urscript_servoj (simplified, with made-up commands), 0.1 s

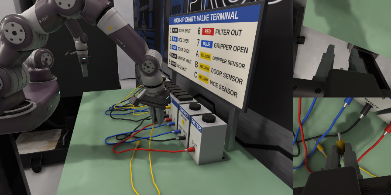R joints 13 36 12 88 18 38 -68, 533 -255 129, 16 15 -97, 67 -74 0, 13. L joints 51 11 12 125 -1 32 -40, 251 424 164, 0 1 -100, 18 -98 -1, 30. Torso joints 735. Base. Camera 345 -841 448, 23 91 -35, 97 -25 -1
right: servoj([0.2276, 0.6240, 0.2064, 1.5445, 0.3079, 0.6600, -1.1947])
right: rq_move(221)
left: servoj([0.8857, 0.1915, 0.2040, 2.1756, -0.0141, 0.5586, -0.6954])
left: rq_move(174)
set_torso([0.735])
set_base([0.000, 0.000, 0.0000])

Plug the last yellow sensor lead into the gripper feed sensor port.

right: servoj([0.1864, 0.6213, 0.1958, 1.5483, 0.2554, 0.6049, -0.8472])
right: rq_move(255)
left: servoj([0.8866, 0.1911, 0.2041, 2.1761, -0.0134, 0.5582, -0.6969])
